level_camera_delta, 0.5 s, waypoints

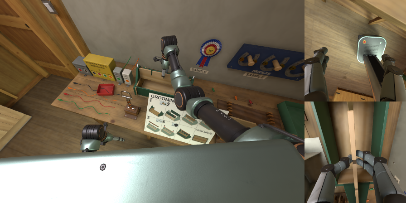R 87 553 540, 0 100 3, 29 -3 96, 1, tips 0 -11 145, 12 7 146, -12 8 146. L -267 713 114, 0 100 0, 100 0 6, 126, tips 0 75 145, 12 -74 147, -12 -74 147. Base. Camera 741, 0 87 50, 100 0 0

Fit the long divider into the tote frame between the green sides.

R499522501500500500499t500520490i500481490m500484492 L500500500 B500500500
